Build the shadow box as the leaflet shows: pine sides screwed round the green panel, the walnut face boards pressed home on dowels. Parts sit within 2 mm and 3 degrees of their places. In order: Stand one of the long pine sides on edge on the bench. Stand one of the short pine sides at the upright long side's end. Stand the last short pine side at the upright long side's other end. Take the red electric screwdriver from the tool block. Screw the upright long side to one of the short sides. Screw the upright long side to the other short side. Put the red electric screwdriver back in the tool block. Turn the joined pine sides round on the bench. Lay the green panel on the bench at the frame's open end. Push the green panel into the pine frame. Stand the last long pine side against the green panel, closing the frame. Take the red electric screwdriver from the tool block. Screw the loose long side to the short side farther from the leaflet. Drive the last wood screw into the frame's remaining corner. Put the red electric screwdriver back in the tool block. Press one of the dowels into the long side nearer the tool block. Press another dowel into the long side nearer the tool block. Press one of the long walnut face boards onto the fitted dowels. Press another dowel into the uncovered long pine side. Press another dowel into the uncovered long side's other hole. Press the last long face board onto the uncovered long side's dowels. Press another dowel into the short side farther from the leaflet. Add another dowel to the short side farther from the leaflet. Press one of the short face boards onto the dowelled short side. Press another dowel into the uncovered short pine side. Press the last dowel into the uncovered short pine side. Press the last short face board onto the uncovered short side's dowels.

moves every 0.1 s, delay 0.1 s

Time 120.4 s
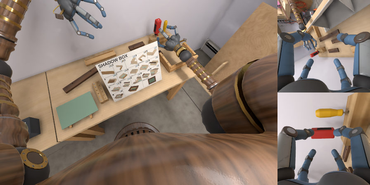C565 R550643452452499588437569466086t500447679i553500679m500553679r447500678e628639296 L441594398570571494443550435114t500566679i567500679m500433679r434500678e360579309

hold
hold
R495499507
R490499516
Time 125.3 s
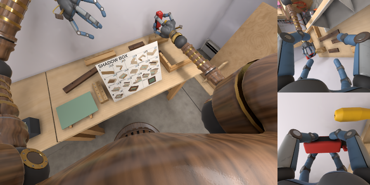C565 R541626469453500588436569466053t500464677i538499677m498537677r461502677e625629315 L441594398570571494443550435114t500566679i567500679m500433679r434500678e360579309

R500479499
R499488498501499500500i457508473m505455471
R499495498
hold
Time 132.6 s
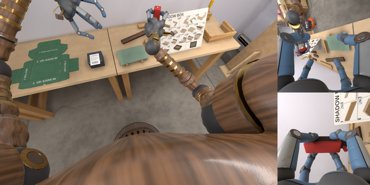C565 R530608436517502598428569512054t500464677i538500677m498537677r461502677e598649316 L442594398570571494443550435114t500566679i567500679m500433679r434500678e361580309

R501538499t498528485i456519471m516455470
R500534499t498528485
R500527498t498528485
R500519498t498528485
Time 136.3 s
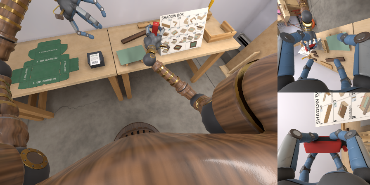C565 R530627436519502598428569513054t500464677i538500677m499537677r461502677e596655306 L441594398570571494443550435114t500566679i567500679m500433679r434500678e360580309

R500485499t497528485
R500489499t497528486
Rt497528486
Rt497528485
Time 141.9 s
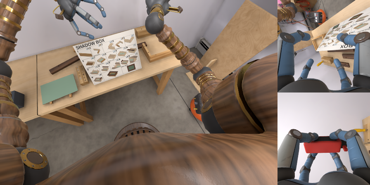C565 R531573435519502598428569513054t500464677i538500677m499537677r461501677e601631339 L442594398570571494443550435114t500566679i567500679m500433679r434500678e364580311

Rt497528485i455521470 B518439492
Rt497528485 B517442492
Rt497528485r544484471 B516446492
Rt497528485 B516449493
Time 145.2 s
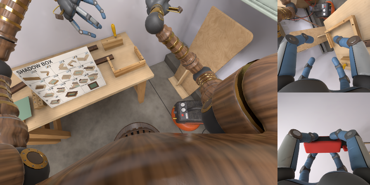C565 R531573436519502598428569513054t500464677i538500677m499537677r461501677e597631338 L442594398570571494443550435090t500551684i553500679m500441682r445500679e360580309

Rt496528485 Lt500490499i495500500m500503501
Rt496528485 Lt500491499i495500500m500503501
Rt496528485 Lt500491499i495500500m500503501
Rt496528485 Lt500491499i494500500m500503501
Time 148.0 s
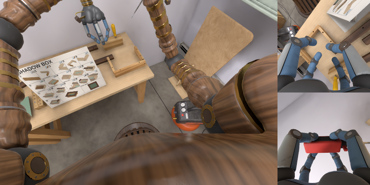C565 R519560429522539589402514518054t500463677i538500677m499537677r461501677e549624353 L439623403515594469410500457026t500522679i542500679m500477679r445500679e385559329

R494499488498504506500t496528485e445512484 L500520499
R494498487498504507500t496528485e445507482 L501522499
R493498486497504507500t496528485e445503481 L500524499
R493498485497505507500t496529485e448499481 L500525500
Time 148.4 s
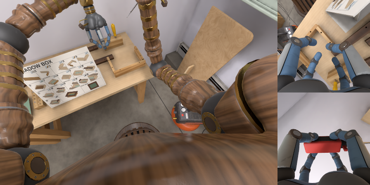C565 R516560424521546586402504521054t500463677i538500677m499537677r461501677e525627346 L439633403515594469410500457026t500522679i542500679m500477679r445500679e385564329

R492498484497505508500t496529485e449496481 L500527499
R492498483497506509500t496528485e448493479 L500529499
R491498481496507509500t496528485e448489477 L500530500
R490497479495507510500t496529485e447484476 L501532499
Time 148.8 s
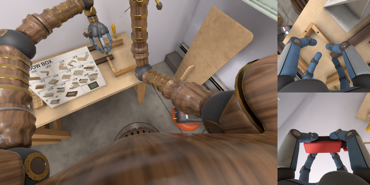C565 R513561417520553582405492529054t500463677i538500677m499537677r461501677e502624338 L439646404515594468410500457026t500522679i542500679m500477679r445500679e387571329

R489497477494508512500t496529485e445479473 L501536499
R487497475494510513500t496529485e447475471 L500535499
R486496474494511513500t496529485e451473470 L500528499
R487497473493511513500t496529485e455471470 L501519498
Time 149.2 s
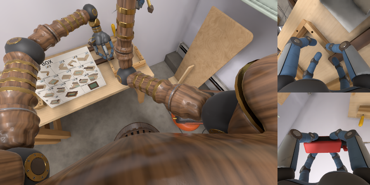C565 R508561409519563575411478541054t500463677i538500677m499537677r461501677e485617329 L438660404515594468410500457026t500522679i542500679m500477679r445500679e389577330

R488497473493511512500t496529485e459470470
R488496474493512512500t496529485e463469470 L501500499
R488496475493512512500t496529485e466467469
R488496475493512512500t496529485e468465467
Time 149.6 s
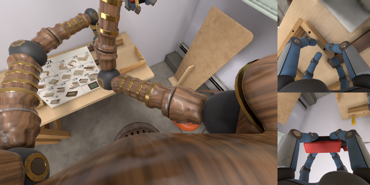C565 R501561396517575564427466560054t500463677i538500677m499537677r461501677e463600312 L439664404515594469410500457026t500522679i542500679m500477679r445500679e389580330

R488497474493513511500t496529485e470464464
R488497474492513510500t496529485e473463464
R488497474492513510500t496529485e477462465
R488497474493513510500t496529485r544483472e481463465
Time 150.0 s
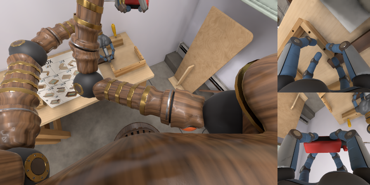C565 R496561386515583553444463574054t500463677i538500677m499537677r461501677e453588300 L439663404515594469410500457026t500522679i542500679m500477679r445500679e390580330

R488497474493514509500t496529485e485465467
R491498479494511507500t496529485e491475478
R496498489497505504500t496529485m522455469
Rt496529485
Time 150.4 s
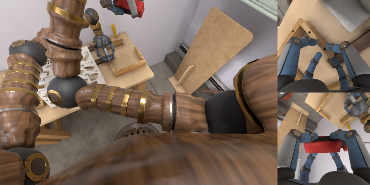C565 R491561377513589543463465586054t500463677i538500677m499537677r461501677e446574286 L439663404515594469410500457026t500522679i542500679m500477679r445500679e390580330

Rt496529485
R502499499500500500500t496529485
Rt496529485
Rt496529485
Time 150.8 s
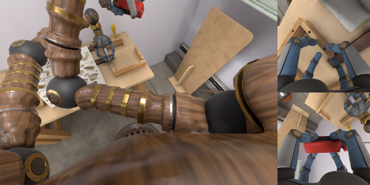C565 R491561377513590542463465586054t500463677i538500677m499537677r461501677e446573285 L439664404515594469410500457026t500522679i542500679m500477679r445500679e390580330

R502498498t496529485 L501498499
Rt496529485r544482472
Rt496529485
Rt496529484i455521469 L502499499
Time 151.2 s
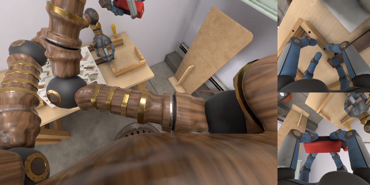C565 R491561376513590542463465586054t500463677i538500677m499537677r461501677e446573285 L439663404515594469410500457026t500522679i542500679m500477679r445500679e390580330

R502498499t496529484
R502498497500501501500t496529485
R497498489497506503500t496529485
R494498485495508505500t496529485 L501499499
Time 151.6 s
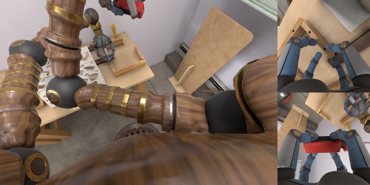C565 R491561376513590541465465587054t500463677i538500677m499537677r461501677e446573285 L439663404515594469410500457026t500522679i542500679m500477679r445500679e390580330

R496498490497505503500t496529485
R500499496t496529485
Rt496529485
Rt496529485
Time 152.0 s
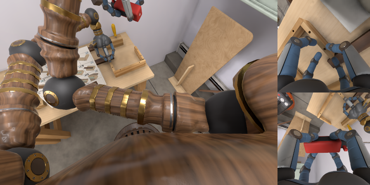C565 R489561372512592537472468590054t500463677i538500677m499537677r461501677e446572284 L439663404515594469410500457026t500522679i542500679m500477679r445500679e390580330

Rt496529485
Rt496529485
R502498499t496529485
Rt496529485
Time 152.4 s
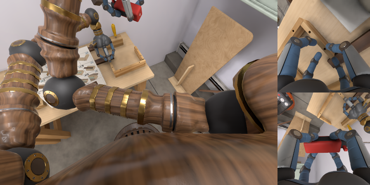C565 R489561372512592537472468590054t500463677i538500677m499537677r461501677e446572284 L439663404515594469410500457026t500522679i542500679m500477679r445500679e390580330

Rt496529485
Rt496529485
Rt496529485
Rt496529485
R501503497500501501500t496529485
R500513492499503501500t496529485
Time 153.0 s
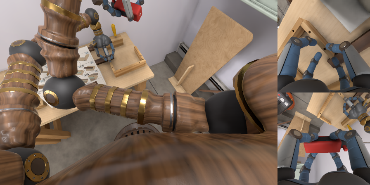C565 R489561372512592537473468591054t500463677i538500677m499537677r461501677e446572284 L439663404515594469410500457026t500522679i542500679m500477679r445500679e390580330

R499524486498504502500t496529485
R498533482497506503500t496529485
R498538479496507503500t496529485e502527482
R498539479496507503500t496529485e502524478
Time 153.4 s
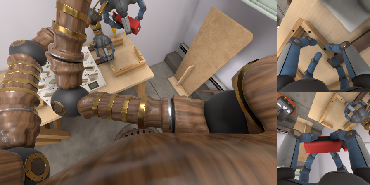C565 R487576365512594532482471594054t500463677i538500677m499537677r461501677e446583277 L439663404515594469410500457026t500522679i542500679m500477679r445500679e390580330

R497539479496507503500t496529485e501518472
R497539479496507503500t496529485e502516471
R497538478496507503500t496529485e502512469
R498538479496507503500t496529484e502508468
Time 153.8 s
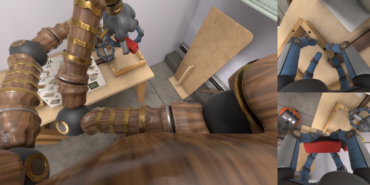C565 R486592357511596526492475596054t500463677i538500677m499537677r461501677e447590267 L439663404515594469410500457026t500522679i542500679m500477679r445500679e390580330

R497539479496507503500t496529484e502503467
R497539479496507503500t496529485e503500468
R498538479496507503500t496529485e503501468
R498538479496507503500t496529485e504501471
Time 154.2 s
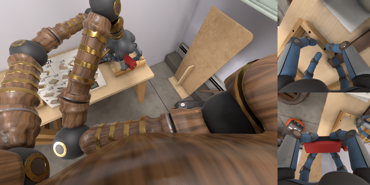C565 R484610348509598519503481598054t500463677i538500677m499537677r461501677e448593251 L439663404515594469410500457026t500522679i542500679m500477679r445500679e390580330

R497539479496507503500t496529485e506506475
R497538479496507503500t496529484e507506477
R498538479496507504500t496529484e506503477
R498538479497507504500t496529485e506499477
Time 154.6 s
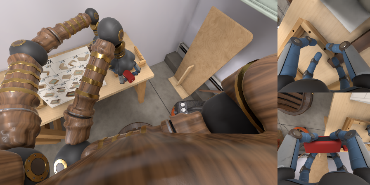C565 R482631338506599511517488598054t500463677i538500677m499537677r461501677e452596235 L439663404515594469410500457026t500522679i542500679m500477679r445500679e390580330

R497539479496507503500t496529485e504494478
R497539479496507503500t496529485e504494481
R497538480497506503500t496529485e505495483
R498537481497506503500t496529484e506501486
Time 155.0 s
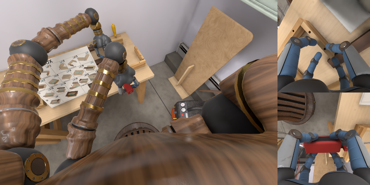C565 R480649329502600506527494596054t500463677i538500677m499537677r461501677e455594225 L439663404515594469410500457026t500522679i542500679m500477679r445500679e390580330

R498536484497505503500t496529484e506507491
R498535490498504502500t496529485e505510497
R497532495498503501500t496529485
R498529500499502501500t496529485
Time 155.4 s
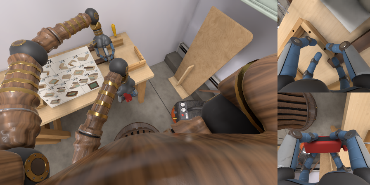C565 R478665324500600501534499594054t500463677i538500677m499537677r461501677e457598221 L439663404515594469410500457026t500522679i542500679m500477679r445500679e390580330

R498524502t496529484
R499518503t496529484
R500512502t496529485
Rt496529485
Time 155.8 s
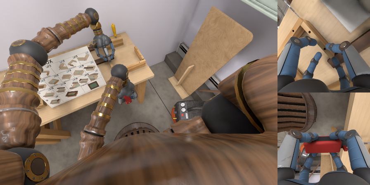C565 R477675326500600501535499594054t500463677i538500677m499537677r461501677e459602222 L439663404515594469410500457026t500522679i542500679m500477679r445500679e390580330

Rt496529485
R501498499t496529484
Rt496529484
Rt496529485r544481472
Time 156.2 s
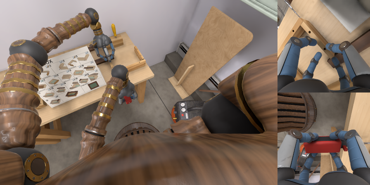C565 R477675326499600501535499594054t500463677i538500677m499537677r461501677e459602222 L439663404515594469410500457026t500522679i542500679m500477679r445500679e390580330

Rt496529485
R501499500t496529484
Rt496529484
Rt496529484
Rt496529485
Rt496529485
Rt496529484
Rt496529484 L501502499
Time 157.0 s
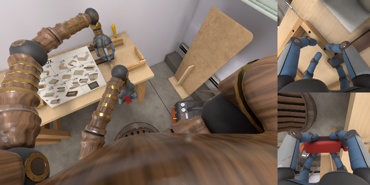C565 R477675326499600501535499594054t500463677i538500677m499537677r461501677e459602222 L439663404515594469410500457026t500522679i542500679m500477679r445500679e390580330

Rt496529484 L501506499
Rt496529485 L501508499
Rt496529485 L501509498
Rt496529484 L501509498
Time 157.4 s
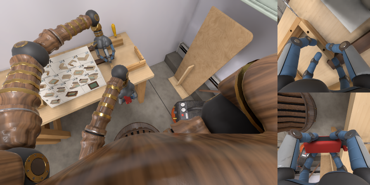C565 R477675326499600501535499594054t500463677i538500677m499537677r461501677e459602222 L439666404515594469410500457026t500522679i542500679m500477679r445500679e391581330

Rt496529484 L501509498
Rt496529484 L502508497
Rt496529485 L502511496i499500500
Rt496529485 L502514496i500500501
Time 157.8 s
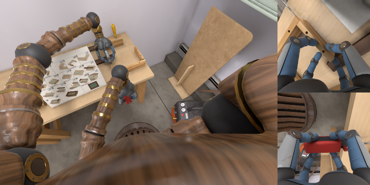C565 R477675326499600501534499594054t500463677i538500677m499537677r461501677e458602223 L439669404516593468410501457026t500522679i542500678m500477679r445500679e391584331

Rt496529484 L502516496i501500503r501500500
Rt496529484 L502517496i498500503
Rt496529484 L503519496i494500503r503500500
Rt496529485 Li491499502r504500499
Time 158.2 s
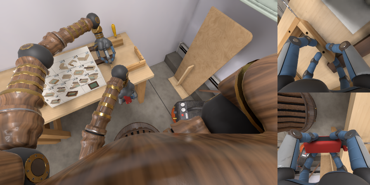C565 R477675327499600501535499594054t500463677i538500677m499537677r461501677e458602223 L439669404517593466410501457026t500522679i542501676m500477679r444500679e393585332

Rt496529485 L502519495r506499499
Rt496529484 Li491498502r508499499
Rt496529484
Rt496529484 Lt500491500i501500504m500509500r503500500
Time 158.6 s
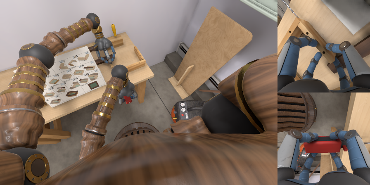C565 R477675327499600501535499594054t500463677i538500677m499537677r461501677e458603224 L439669404517592466410501457026t500522679i541500676m500477679r443500679e393585332

Rt496529485 Lt500490500i499499504r505500500
Rt496529485 Li497499503m500509499r507500499
Rt496529484 Lt500492498i493499502m500507499r509500499
Rt496529484 Lt500488496i491499502m500511497r510500499
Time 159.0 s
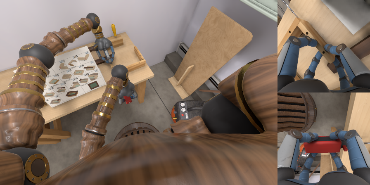C565 R477675327499600501535499594054t500463677i538500677m499537677r461501677e458602224 L439669404517592466410501457014t500516681i541500676m500483681r443500679e393585332

Rt496529484 Lt500485493m500512496r512500498
Rt496529485 Lt500483490m500515493r513501498
Rt496529485 L503519496
Rt496529484 Lt500497497i501501503m500505496r501501499
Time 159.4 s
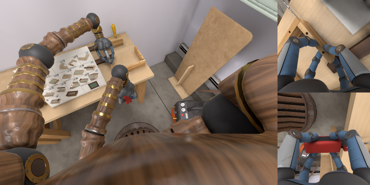C565 R477675327499600501534499594054t500463677i538500677m499537677r461501677e458602224 L439669404517592466410501457013t500515681i541499676m500483682r444499679e393585332

Rt496529484 Lt500495496i499502503m500507495r502501499
Rt496529484 Lt500492494i496502503m499509495r504502499
Rt496529485 Lt500489492i491502502m499513492r506502499
Rt496529485 Lt500485492i491501502m499517491r508501500
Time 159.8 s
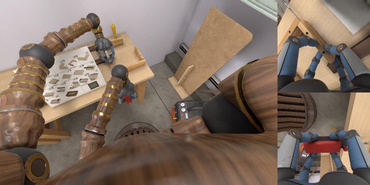C565 R477675327499600501535499594054t500463677i538500677m499537677r461501677e458602224 L439669404517592466410501457013t500516679i541500675m500484680r443501679e393585332

Rt496529484 Lt500482491m500518490r510500500
R500498502t496529484 Lt500478490r512500499
R500498503t496529484
R499499504t496529484 Lt500496498i498500503m500506497r503500499
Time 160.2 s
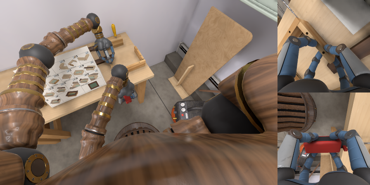C565 R477675327499600501535499594054t500463677i538500677m499537677r461501677e458602224 L439669404517592466410501457012t500514680i541499675m500483681r444500679e393585332

R499499505t496529484 Lt500494497i494501503m500511496r504500499
R499498505t496529484 Lt500492495i491502502m500515494r506501498
R499498505t496529484 Lt500489493i491502502m500516493r508501498
R498499506t496529484 Lt500486491i491502502m500519490r510501497
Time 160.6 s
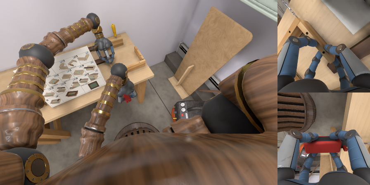C565 R476675329499600501534499594054t500463677i538500677m499537677r461501677e457602226 L439669404517592466410501457013t500516681i541500675m500484681r443500679e393585332

R498499507t496529484 Lt500482490r512501498
R497499507t496529484
R497499507t496529484
R498499506t496529484
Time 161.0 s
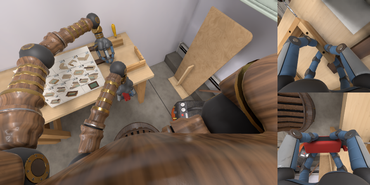C565 R474675332500600501534499594054t500463677i538500677m499537677r461501677e456603228 L439669404517592466410501457012t500516680i541500675m500484681r444501679e393585332

R499499505t496529484
R499499503t496529484
Rt496529484
Rt496529484
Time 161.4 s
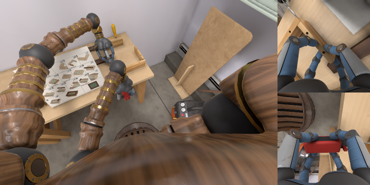C565 R474675333500600501534499594054t500463677i538500677m499537677r461501677e456603231 L439669404517592466410501457012t500516680i541500675m500484681r444501679e393585332

Rt496529484
Rt496529484
Rt496529484
Rt496529484
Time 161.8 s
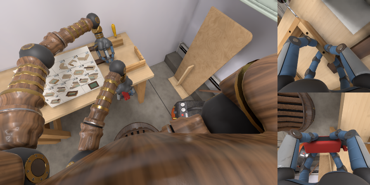C565 R474675333500600501534499594054t500463677i538500677m499537677r461501677e456603231 L439669404517592466410501457012t500516680i541500675m500484681r444501679e393585332

Rt496529484
Rt496529484
Rt496529484
Rt496529484m522456469
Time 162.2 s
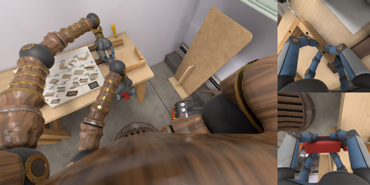C565 R474675333500600501534499594054t500463677i538500677m499537677r461501677e456603230 L439669404517592466410501457012t500516680i541500675m500484681r444501679e393585332

Rt496529484
Rt496529484
Rt496529484
Rt496529484
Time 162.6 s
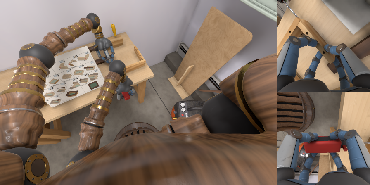C565 R474675333500600501534499594054t500463677i538500677m499537677r461501677e456603230 L439669404517592466410501457012t500516680i541500675m500484681r444501679e393585332

Rt496529484
Rt496529484
Rt496529484
R499498503t496530484
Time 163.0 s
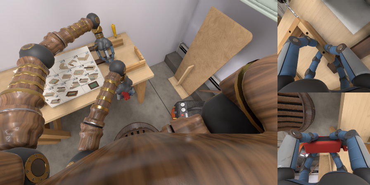C565 R474675333500600501534499594054t500463677i538500677m499537677r461501677e456603230 L439669404517592466410501457012t500516680i541500675m500484681r444501679e393585332

R498498504t496530484
R498499505t496530484
R498499506t496530484
R498498507t496530484
